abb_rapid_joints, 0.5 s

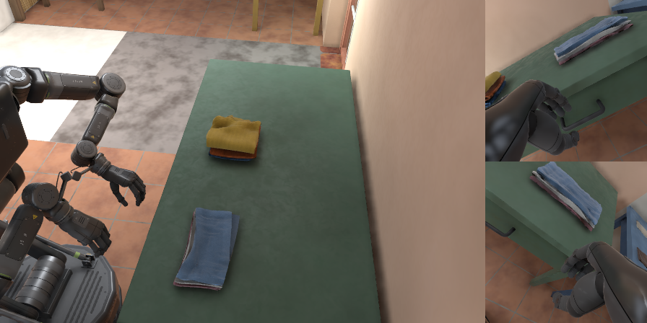R joints 50 43 -54 136 37 -104 68, 382 -148 875, -9 -1 -100, 100 0 -9, 34, tips 15 22 124, 21 72 125, 4 71 125, -12 72 121, -28 73 109. L joints 62 44 -99 131 -4 -76 104, 407 82 799, 28 -22 -93, -96 0 -29, 33, tips 15 -23 124, 21 -71 125, 4 -71 125, -13 -71 122, -27 -73 109. Torso joints 255. Base. Camera 872 -815 1878, -7 73 -68, 99 12 2
T_ROB_R: MoveAbsJ [50.5,42.8,-54.3,135.6,36.9,-103.7,67.7], vmax, fine, tool0;
T_ROB_R: g_MoveTo 34.4;
T_ROB_R: Set_thumb [15.3,22.2,124.1];
T_ROB_R: Set_index [20.6,71.8,125.0];
T_ROB_R: Set_middle [3.5,71.4,125.3];
T_ROB_R: Set_ring [-12.4,71.5,121.1];
T_ROB_R: Set_little [-27.8,73.4,109.2];
T_ROB_L: MoveAbsJ [62.5,44.5,-98.9,130.6,-3.7,-75.9,104.2], vmax, fine, tool0;
T_ROB_L: g_MoveTo 33.4;
T_ROB_L: Set_thumb [14.9,-22.5,124.4];
T_ROB_L: Set_index [21.0,-71.1,125.3];
T_ROB_L: Set_middle [4.0,-70.7,125.3];
T_ROB_L: Set_ring [-12.6,-71.0,121.8];
T_ROB_L: Set_little [-27.3,-73.1,109.4];
Set_torso [255.2];
Set_base [0.0,0.0,0.0];

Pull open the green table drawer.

T_ROB_R: MoveAbsJ [50.4,42.8,-54.4,135.5,36.8,-103.7,67.7], vmax, fine, tool0;
T_ROB_R: g_MoveTo 34.5;
T_ROB_R: Set_thumb [15.2,22.5,123.9];
T_ROB_R: Set_index [20.5,72.5,125.2];
T_ROB_R: Set_middle [3.5,71.3,125.3];
T_ROB_R: Set_ring [-12.4,71.6,121.1];
T_ROB_R: Set_little [-28.2,73.7,109.8];
T_ROB_L: MoveAbsJ [51.8,44.3,-100.1,116.6,-33.7,-61.7,119.1], vmax, fine, tool0;
T_ROB_L: Set_thumb [15.0,-22.4,124.4];
T_ROB_L: Set_index [21.8,-71.3,125.3];
T_ROB_L: Set_middle [3.8,-71.5,124.9];
T_ROB_L: Set_little [-27.3,-72.9,109.4];
Set_base [0.1,0.0,0.0];
